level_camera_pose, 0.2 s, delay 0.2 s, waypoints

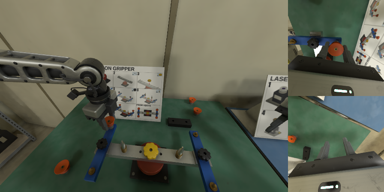R 435 281 163, 0 100 -1, 49 -1 -87, 44. L -138 313 238, 0 100 0, 28 0 96, 42. Base. Head 5 38. Camera 453, 0 61 79, 100 0 0
R609570291500600499549499413044 L465578310500600500528500596042 B500500500 E500500

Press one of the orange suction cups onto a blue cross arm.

L465577310500600500530500596066
